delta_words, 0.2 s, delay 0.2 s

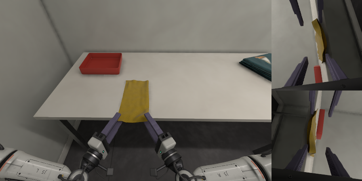R 56 476 273, -43 5 90, 0 -100 6, 57. L -86 479 275, 42 6 91, 0 100 -6, 56. Base. Head 0 45. Camera 1305, 0 71 71, 100 0 0

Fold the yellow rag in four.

R down 1 away 7 L away 3 B500500500 E500500
